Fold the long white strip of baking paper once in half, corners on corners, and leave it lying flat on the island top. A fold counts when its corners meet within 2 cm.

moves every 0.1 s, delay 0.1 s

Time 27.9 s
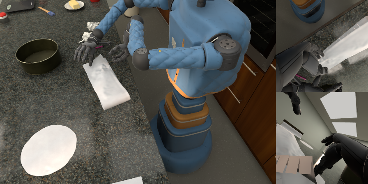C548 R427686470479561424483421441096t516486622i529606623m506607625r482607621e487645571 L465678471413534465468406487042t517482623i526425624m506424624r485425621e506637414

Rt500496498
L496498498500499501500t500503500i500497500m500498500r500497500
L485495496499499503500
L478493494498499505500t500505500i500495500m500495500r499494500
L478493494498499505500
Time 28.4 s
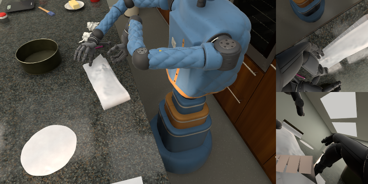C548 R427686470479561424483421441096t517487622i529606623m506607625r482607621e487645571 L462678470412532464470405488045t517484623i526423624m506423624r485423621e506637414

L480494495498499505500t500505500i500495500m500495500r500495500
L482496496498499506500m500496500r500496500
Rt500495498 L485498497498499506500t500504500i500496500m500496500r500496500
Rt500493497 L489499498498499505500t500505500i500496500m500496500r500496500
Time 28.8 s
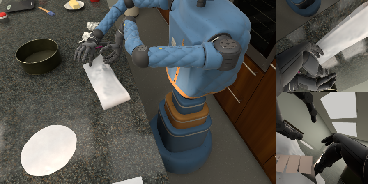C548 R427686470478561424483421441096t517487622i529606623m506607625r482607621e487645571 L452675468411524461478403490055t516489623i527418624m506418624r484417621e505635416

Rt500492497 L493500498498499505500i500496500m500496500r500497500
Rt500491496 L496502499498500504500t500505500i500495500m500495500r500495500
Rt500491496 L497503501498500503500r500497500e501507505
L498503502498500503500t500506500i500495500m500495500r500495500e502510504
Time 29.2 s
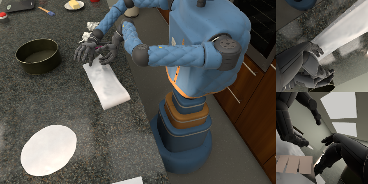C548 R427686470478561424483421441096t517486621i529606623m506607625r482607621e487645571 L448676468410516459485401493065t516494623i527413624m506413624r484413621e506635417

L498503502499500504500t500503500i500497500m500497500e502511503
L499504501499500504500t500506500i501495500m500494500r499494500e501510504
L499504500499500503500t501503500i500497500m500497500r500497500e501510503
L500503500499500502500t501506500i501494500m500494500r499494500e502511502
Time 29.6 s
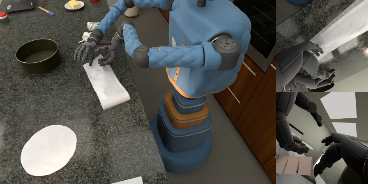C548 R427686470478561424483421441096t517484621i529606623m506607625r482607621e487645571 L447677469409511459490401495075t516499623i528408625m506408624r483407621e506639419

L501503500499500502500t500503500i500497500m500497500r500497500e502509502
Rt500494497 L501505500t500506500i501494500m500494500r499494500
L501506500t500503500i500498500m500497500r500497500
L501506500500500501500t500506500i501495500m500494500r499494500e502509501
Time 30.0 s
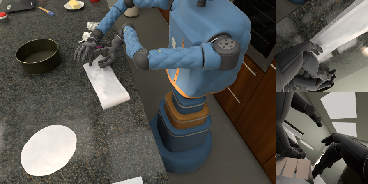C548 R427686470478561424483421441096t517485621i529606623m506607625r482607621e487645571 L446680469409508459493400497086t517505623i528402625m506402625r483402621e507643420

L502508500t500503500m500497500r500497499e502512502
L502511499t500505499i501494499m500494500r499494499e503514501
L501509499e502510501
Rt500494498 L501504499m500495500e501505500
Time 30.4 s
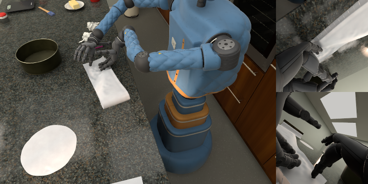C548 R427686470478561424483421441096t517485620i529606623m506607625r482607621e487645571 L446684469409507459494400497096t517510623i529396624m506398625r482396621e508647421

Rt501495498 Lm500492499
Lm500490498r500499500
Lm500489498
Lm500488497r500499500
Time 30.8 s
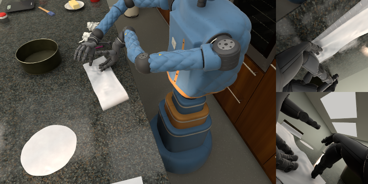C548 R427686470478561424483421441096t516485621i529606623m506607625r482607621e487645571 L447684470409507459494400497096t517512622i529396624m506399626r482394621e508648420

Lm500487497r500499500
Lm500486497
Lm500486496
Lm500485496
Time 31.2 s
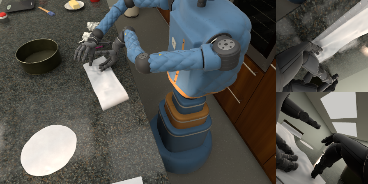C548 R427686470478561424483421441096t517485621i529606623m506607625r482607621e487645571 L447684470409507459494400497096t517512622i529396624m506398626r482393621e508648420

Rt501496498 Lm500485495
Lm500484495
Lm500483495
Lm500483495
Lm500482494
Rt501496498 L501500499m500482494
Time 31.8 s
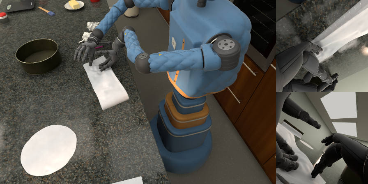C548 R427686470478561424483421441096t517485621i529606623m506607625r482607621e487645571 L446684469409507459494400497096t517512622i529395624m506396626r482392621e508648420

L501492499m500482494
L506483492m500483494
Rt501497498 L514472478499501500500
L518469465m500503501
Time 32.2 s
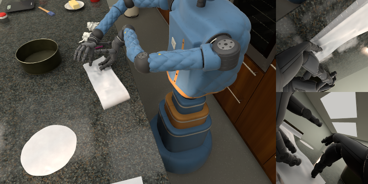C548 R427686470479561424483421441096t517486621i529606623m506607625r482607621e487645571 L447680468409507459493400497096t517512622i529395624m506381621r482392621e507646419

Rt500497498 L520474458m500512505
L521481455m500513505e502486454
L522485454m500509503e504474453
L522489453e507472453
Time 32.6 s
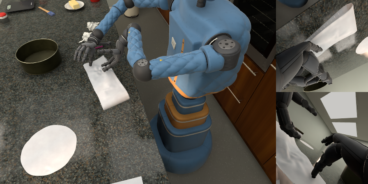C548 R427686470479561424483421441096t517486620i529606623m506607625r482607621e487645571 L455670452409507460494400497096t517512622i529395624m506388624r482392621e507641400

Rt500497499 L522491452m500502500e512480452
L522493452e515477455
L522495452e519469456
L522498452e523477456
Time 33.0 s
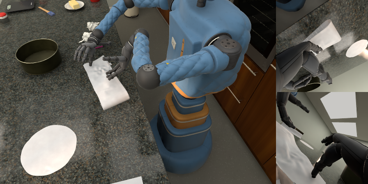C548 R427686470478561424483421441096t517486620i529606623m506607625r482607621e487645571 L464666431408507460494400497096t517512622i529395624m506393625r482392621e511630380

L522500452
L522502452
L522502453
L517503464
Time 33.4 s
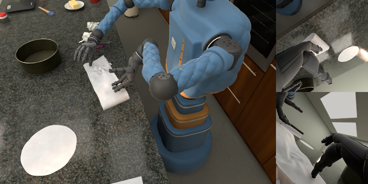C548 R427686470479561424483421441096t517485620i529606623m506607625r482607621e487645571 L473666411409507460494400497096t517512622i529395624m506393625r482392621e523624360

Rt500498499 L509501483
hold
Rt500498499
hold
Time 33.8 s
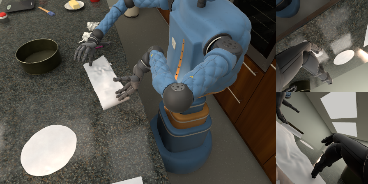C548 R427686470478561424483421441096t517485620i529606623m506607625r482607621e487645571 L477667401409507460494400497096t517512622i529395624m506393625r482392621e531624351

hold
L501513499
L501526498
L502531498
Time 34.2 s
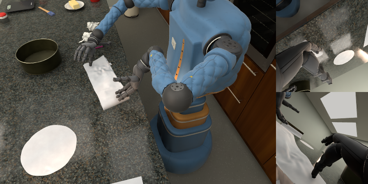C548 R427686470478561424483421441096t517486620i529606623m506607625r482607621e487645571 L477670401409507460494400497096t517512622i529395624m506393625r482392621e531626351

L502529499
L502523500
L501516500
L501508500
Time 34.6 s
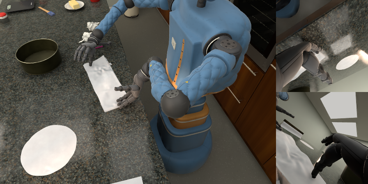C548 R427686470478561424483421441096t517486620i529606623m506607625r482607621e487645571 L477681400409507459494400498096t517512622i529395624m506393625r482392621e530634352

L501501500
L498490498m500494499
L492480496m500493499
L482480491m500497499e504483496
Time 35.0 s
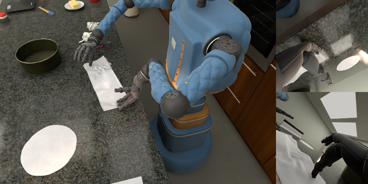C548 R427686470479561424483421441096t517486620i529606623m506607625r482607621e487645571 L477683400409507460493400497096t517512622i529395624m506395625r482392621e530634352

L474487488m500501500
L473496487
L477504489
L482509491
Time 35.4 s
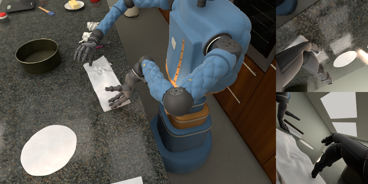C548 R427686470478561424483421441096t517486620i529606623m506607625r482607621e487645571 L467677396409507459494400498096t517513622i529395624m506393624r482392621e532629350

L487512493
L493512496
L499511499
L502506501
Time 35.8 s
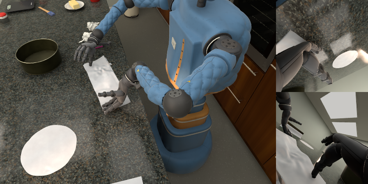C548 R427686470479561424483421441096t517486620i529606623m506607625r482607621e487645571 L460682393409507459494400498096t517513622i529395624m506393625r482392621e531631350

Lm500497499
L501494500m500494499
L501487502
L500483510m500495499
